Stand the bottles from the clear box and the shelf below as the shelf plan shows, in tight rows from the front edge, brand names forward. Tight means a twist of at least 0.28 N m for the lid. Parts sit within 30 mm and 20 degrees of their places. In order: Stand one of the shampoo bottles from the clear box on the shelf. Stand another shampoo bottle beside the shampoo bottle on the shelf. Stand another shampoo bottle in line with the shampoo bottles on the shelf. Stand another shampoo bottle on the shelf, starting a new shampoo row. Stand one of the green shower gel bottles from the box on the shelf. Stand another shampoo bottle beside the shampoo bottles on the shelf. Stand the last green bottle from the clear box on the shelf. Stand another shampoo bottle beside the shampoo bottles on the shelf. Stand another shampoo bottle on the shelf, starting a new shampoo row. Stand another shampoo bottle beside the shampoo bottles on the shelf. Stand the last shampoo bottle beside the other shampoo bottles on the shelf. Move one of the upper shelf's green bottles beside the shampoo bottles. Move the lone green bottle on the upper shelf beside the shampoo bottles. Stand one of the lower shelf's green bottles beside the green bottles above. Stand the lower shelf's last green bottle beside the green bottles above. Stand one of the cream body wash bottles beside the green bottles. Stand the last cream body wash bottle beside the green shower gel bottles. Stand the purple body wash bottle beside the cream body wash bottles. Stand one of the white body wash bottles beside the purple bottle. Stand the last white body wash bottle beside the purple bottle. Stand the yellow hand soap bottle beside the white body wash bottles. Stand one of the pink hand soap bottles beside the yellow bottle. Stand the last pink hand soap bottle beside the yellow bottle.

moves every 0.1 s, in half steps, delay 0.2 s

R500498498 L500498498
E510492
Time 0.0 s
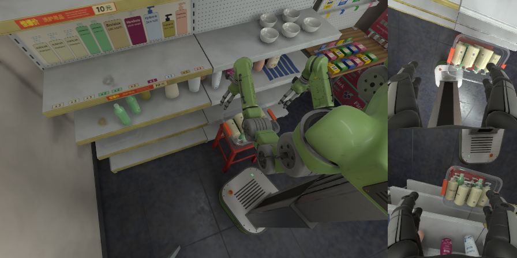C562 R645717415500600500419500442126t518426647i518574647m482574647r482426647e655677341 L559718412500600500581500558126t518574647i518426647m482426647r482574647e568671337

E534473
E563450
E583434
E581436
E557454
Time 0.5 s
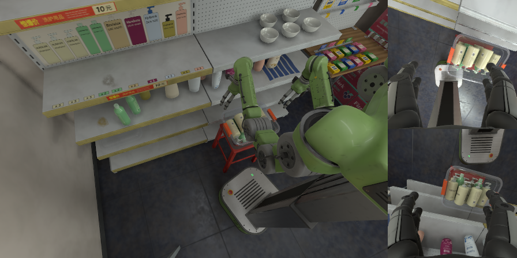C562 R645717415500600500419500442126t518426647i518574647m482574647r482426647e655677341 L559718413500600500581500558126t518574647i518426647m482426647r482574647e568671338

hold
hold
hold
hold
hold
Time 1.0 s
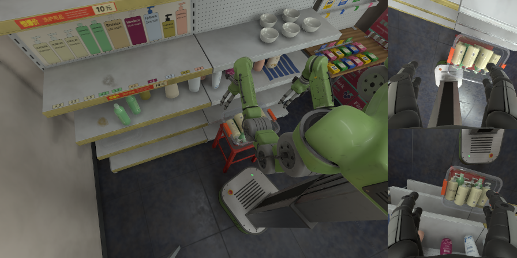C562 R645717415500600500419500442126t518426647i518574647m482574647r482426647e655677341 L559718413500600500581500558126t518574647i518426647m482426647r482574647e568671338

hold
Rt500502500i500498500m500498500r500502500 L490524475493496500500t500498500i500502500m500502500r500498500
Rt500508500i500492500m500492500r500508500 L480552449486492500500t500492500i500508500m500508500r500492500
Rt500512500i500488500m500488500r500512500 L472576425479488499500t500488500i500512500m500512500r500488500
Rt500511500i500489500m500489500r500511500 L468584413475486498500t500489500i500511500m500511500r500489500
Rt500508499i500490499m500490499r500510499 L469590404472484499500t500492500i500511500m500511500r500489500
Rt500505500i500489500m500489500r500511500 L472586402471484501500t500494500i500511500m500511500r500489500
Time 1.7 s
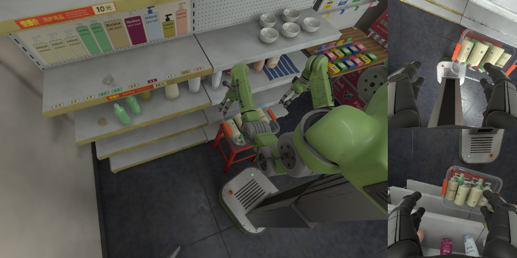C562 R645717415500600500419500442111t518436647i518563647m482563647r482437647e655677341 L555729401501599488577507563112t518564647i518436647m482436647r482564647e566675332

Rt500505500i500489500m500489500r500511500 L477584398469484500500t500495500i500511500m500511500r500489500
Rt500506500i500490500m500490500r500510500 L481580396472486499500t500495500i500511500m500511500r500489500
Rt500507500i500496500m500496500r500504500 L486576392472486499500t500493500i500511500m500511500r500489500
Rt500508500i500496500m500496500r500504500 L490570389472486499500t500492500i500511500m500511500r500489500
Rt500500501i500494500m500494500r500506500 L498566385472486496500t500491500i500511500m500511500r500488500
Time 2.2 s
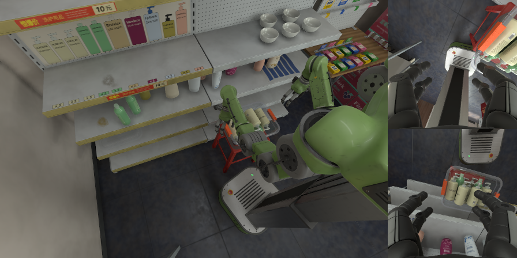C562 R645717415500600500419500442085t518447647i518548647m482548647r482452647e655677341 L549752375505593464568523569085t518554647i518453647m482453647r482547647e565682322

Rt500512500i500475497m500475497r500525497 L501562382472486496500t500491500i500512500m500512500r500488500
Rt500502500i500499500m500499500r500501500 L506558378472486496500t500491500i500512500m500512500r500488500
Rt500504499i500499500m500499500r500501500 L512554377472488496500t500491500i500512500m500512500r500488500
Rt500498500i500512501m500512501r500488501 L519548377472488496500t500488500i500513500m500513500r500487500
L523542375472488496500t500488500i500506500m500506500r500494500
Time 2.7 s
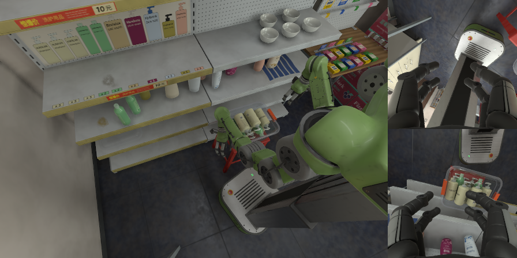C562 R645717415500600500419500442064t518456647i518536646m482536646r482464646e655677342 L549768343515580442560539570054t518539647i518470647m482470647r482530647e565687312

Rt500499500 L529536376472488496500t500487500i500506500m500506500r500494500
L535532375473488494500t500491499i500502499m500502499r500498499
L539526375473488494500t500491497i500516495m500516495r500484495
L545522374471490493500t500498500i500502500m500502500r500498500
L550514377471490493500t500496499i500505498m500505498r500495498
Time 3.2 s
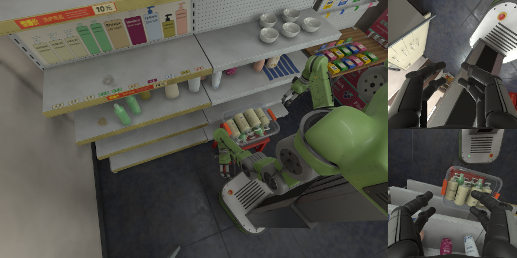C562 R645717415500600500419500442074t518455647i518544647m482544647r482456647e655677342 L557778311525563426555553564025t518522646i518481646m482481646r482519646e568691301

L556510379472490492500t500486495i500516493m500516493r500484493
L559504381472490492500t500501501i500497501m500497501r500503501
L565498383473490490500t500503502i500492503m500492503r500509503
L568490387473490490500m500489504r500511504
L570486390475492491500i500494502
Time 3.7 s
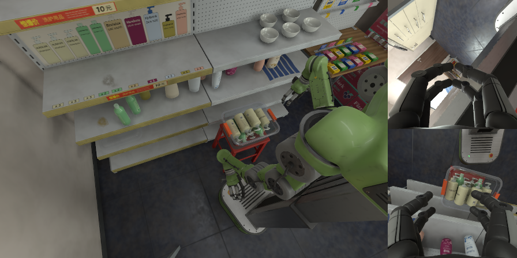C562 R645717415500600500419500442074t518455647i518545647m482545647r482455647e655677342 L571780278537540416554565554008t518515645i518491644m482490644r482510644e572693291

L565486406477494492500
L552488426481494493500
L529494459
hold
L500500500500500500500
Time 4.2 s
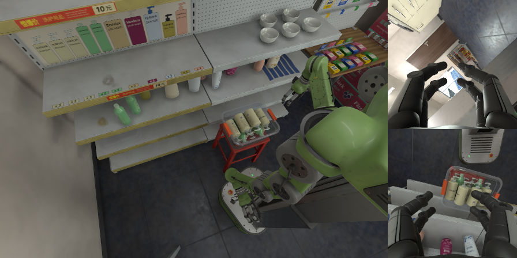C562 R645717414500600500419500442074t518455647i518545647m482545647r482455647e655677342 L587776254545519413555571544020t518518646i518482647m482482647r482518647e577694284

hold
hold
R503500499501500498500
R513502501502500494500
R528502508502500489500
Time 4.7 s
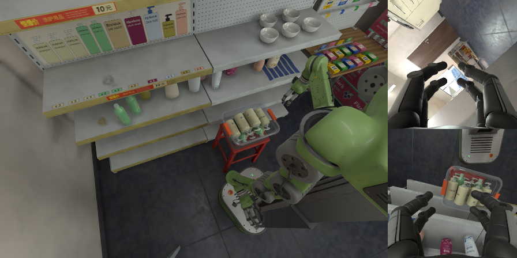C562 R645717415500600500419500442074t518455647i518545647m482545647r482455647e655677342 L588776254545519413555571544020t518518646i518482647m482482647r482518647e577694284

R545504515502502482500
R561502520502502475500
R575500520503500469500
R591496520503500462500e499494509
R606490520500500455500e500490512
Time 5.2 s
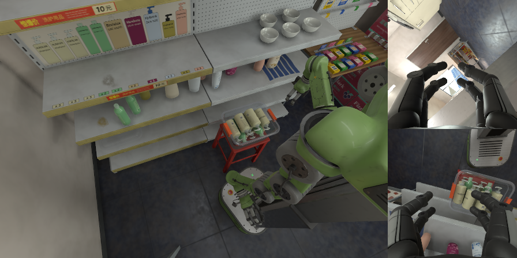C562 R656718418515599501419513443074t518455647i518545647m482545647r482455647e654677344 L587776254545519413555571544020t518518646i518482647m482482647r482518647e577694284

R620478520497498448500e499486516 Le503502495
R631466517494496442500e499488516
R636448513491494435500e499490516
R641430509486492429500e500488519
R641412507479490425500e502484520
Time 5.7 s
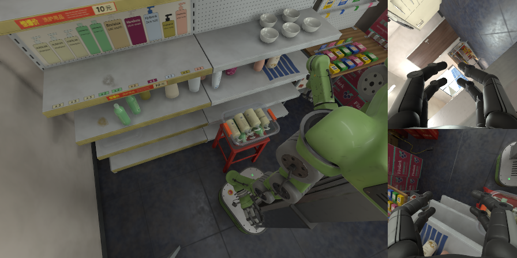C562 R688712423555583500433544440074t518455647i518545647m482545647r482455647e654674348 L588776254545519413555571544020t518518646i518482647m482482647r482518647e578694284

R633392507471490422500e503482521
R623374507460488418500e503482521
R611362509448484415500e506484516
R593362510435482416500e506486506
R573378511420482421500e505490496
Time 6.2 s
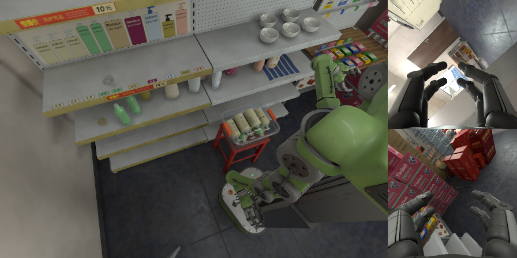C562 R724684425595530493476557421074t518455647i518545647m482545647r482455647e655670353 L588776254545519413555571544020t518518646i518482647m482482647r482518647e577694284

R554408516409486428500e503496488
R538440522397488434500e500500481
R528476530387490442500e497502475
R521512537381492448500e494502472
R516550539375494451500e491500473
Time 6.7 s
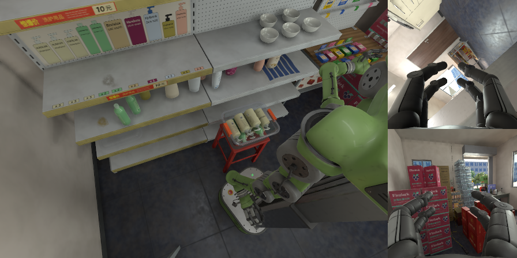C562 R740658430594467511506485401074t518455647i518545647m482545647r482455647e656668351 L588776254545519413555571544020t518518646i518482647m482482647r482518647e577694284

R513592535369494457500
R512632522364494463500
R511660509368490473500
R504670500381486486500
R495658504404482503500
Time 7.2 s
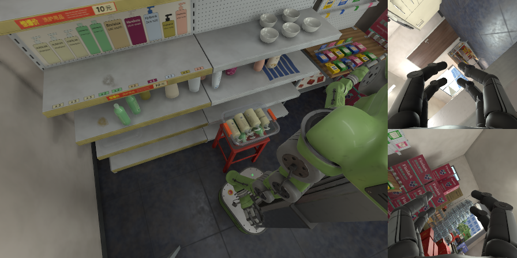C562 R744679440578474557487404473074t518455647i518545647m482545647r482455647e653668345 L588776254545519413555571544020t518518646i518482647m482482647r482518647e577694284

R482626524431476520500e504500505
R464588553455470533500
R443558575473466542500e516506520
R420538584480462546500e520502525
R401520589483458546500
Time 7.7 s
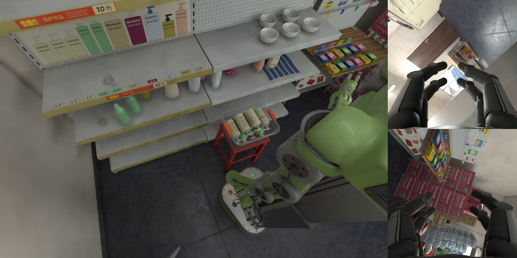C562 R739714448562525574494407536074t518455647i518545647m482545647r482455647e655669347 L587776254545519413555571544020t518518646i518482647m482482647r482518647e577694284

R387510580485454542500
R377494571487448539500e516504527
R368484558487444535500e516508527
R367472545490442531500e517504530
R375466532489442524500e517498532
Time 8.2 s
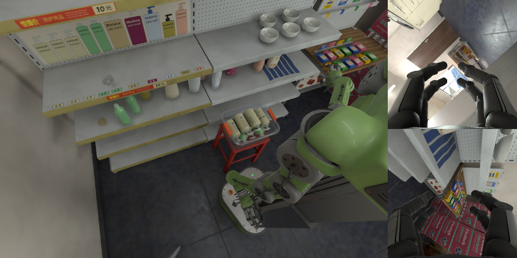C562 R710719468516552584510415551074t518455647i518545647m482545647r482455647e659670354 L588776254545519413555571544020t518518646i518482647m482482647r482518647e578694283

R394466518488444516500e518496535
R422472503482448505500e522494540
R458482488476454497500e525492542
R495492478473460487500e528490546
R523498472469468482500e530490545 Le496496507
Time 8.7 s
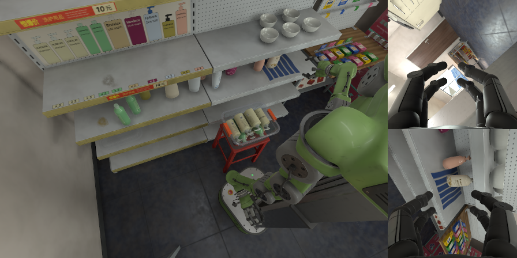C562 R683712473470563572493423564074t518455647i518545647m482545647r482455647e663669362 L588776254545519413555571544020t518518646i518482647m482482647r482518647e578694283

R540498466466474479500e531486544
R552492462468478475500e528482542
R559490459468480475500e527480539
R562484459468484475500e527478536
R564480460468488475500e523478534
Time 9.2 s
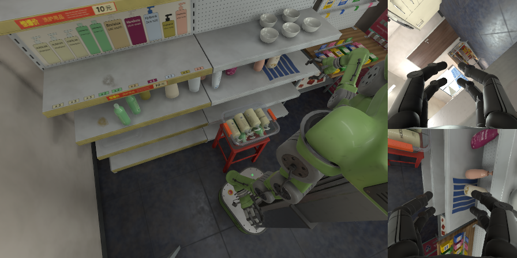C562 R691712464469584544464447577074t518455647i518545647m482545647r482455647e671665373 L588776254545519413555571544020t518518646i518482647m482482647r482518647e578694284

R562476462472490477500e521480530
R561474463475492477500e521482527
R558474466476492478500e518482523
R552472467479494482500e517484522
R545472470482496484500e514484519
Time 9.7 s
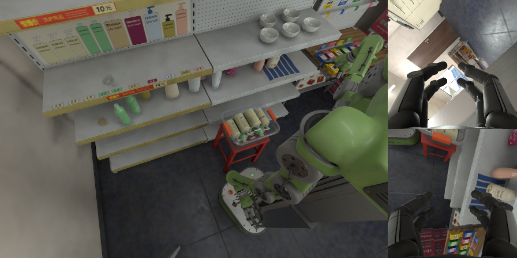C562 R708707454485597518447477582074t518455647i518545647m482545647r482455647e676660380 L588776254545519413555571544020t518518646i518482647m482482647r482518647e578694283

R541474474484496485500e512486515
R534476477487498487500e510488514
R526480481489498491500e508492510
R520484487491498492500e506492509
R514488490494500494500e503494507
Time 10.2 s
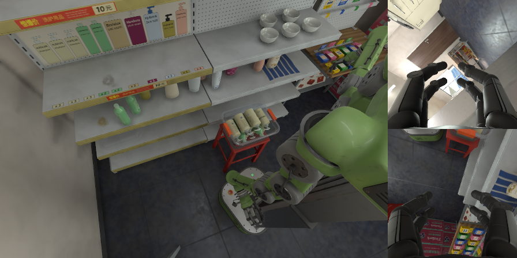C562 R719701447497600503443496582074t518455647i518545647m482545647r482455647e679657383 L588776254545519413555571544020t518518646i518482647m482482647r482518647e578694283

R506492494498500496500e501498503
R500496496e500500500
Re500500500
hold
hold
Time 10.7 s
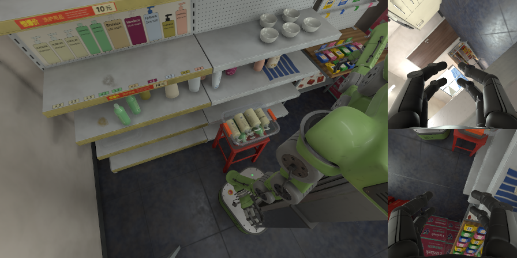C562 R722699445500600499442501581074t518455647i518545647m482545647r482455647e680656384 L588776254545519413555571544020t518518646i518482647m482482647r482518647e578694283

hold
hold
R498498496
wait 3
B500502499
B499508496
B499519490
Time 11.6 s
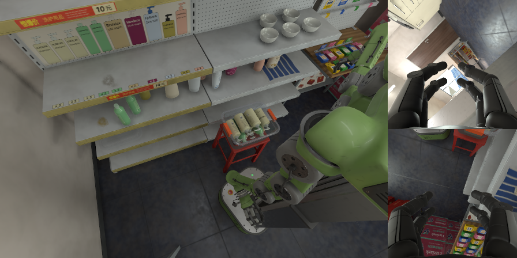C562 R722699445500600499442501581074t518455647i518545647m482545647r482455647e679656384 L588776254545519413555571544020t518518646i518482647m482482647r482518647e578694283

R494494494 B498532484
B498543478
B497552474
B498559470
B497564467
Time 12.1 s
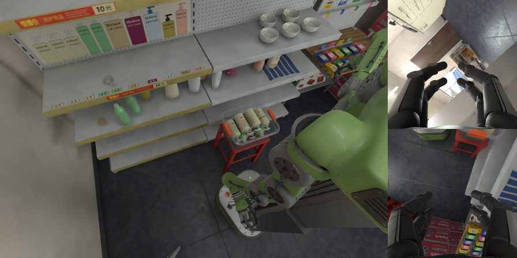C562 R718699431500600499446501584074t518455647i518545647m482545647r482455647e670656369 L574776247540519411558571541020t518518646i518482647m482482647r482518647e563694276

B497567466
B497567466
B498566466
B498562468
B498556471
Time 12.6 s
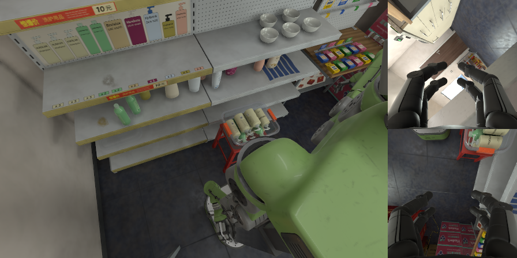C562 R705699398500600499457501590074t518455647i518545647m482545647r482455647e651656343 L540776233529519406562571534020t518518646i518482647m482482647r482518647e532694263

B498548475
L502498501 B498539480
B498528486
B499516492
hold
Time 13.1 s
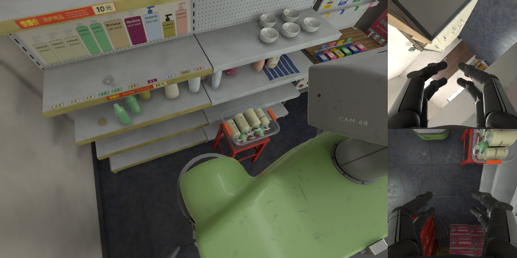C562 R692698375501600500465501594074t518455647i518545647m482545647r482455647e635656326 L513776226521519404565570528020t518518646i518482647m482482647r482518647e511694256

hold
R506504502
hold
hold
hold
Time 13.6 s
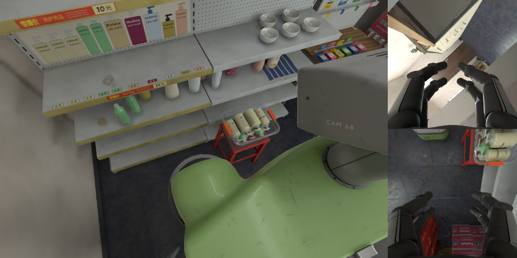C562 R693700373500600499466501594074t518455647i518545647m482545647r482455647e635656326 L511776226520519404565571527020t518518646i518482647m482482647r482518647e510694256

hold
hold
hold
hold
hold
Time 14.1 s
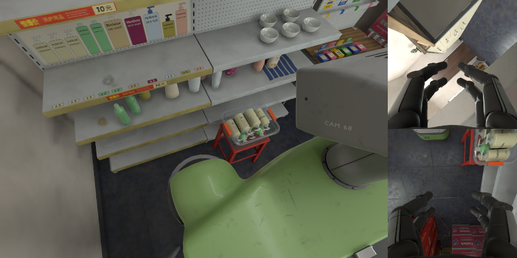C562 R692699373500600499466501594074t518455647i518545647m482545647r482455647e634656326 L510776225520519404565571527020t518518646i518482647m482482647r482518647e509694256

B503502500
B510506500
B520511500
B529515500
B537520500
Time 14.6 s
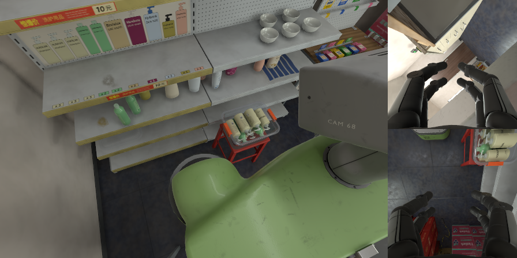C562 R690699374500600500466500594074t518455647i518545647m482545647r482455647e631656328 L509776227520519404565571528020t518518646i518482647m482482647r482518647e506694259

B544524500
B550527500
B554530500
B558532500
B561533500
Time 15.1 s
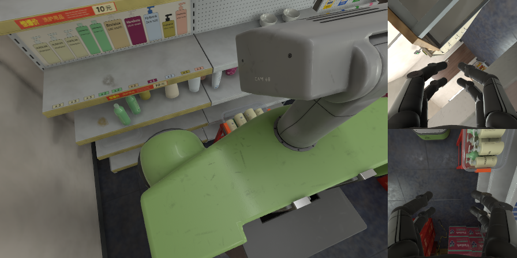C562 R671699391500600499466501594074t518455647i518545647m482545647r482455647e611656346 L490776244520519404565571527020t518518646i518482647m482482647r482518647e486694277

B563534500
B563534500
B561534500
B558532501
B554530501
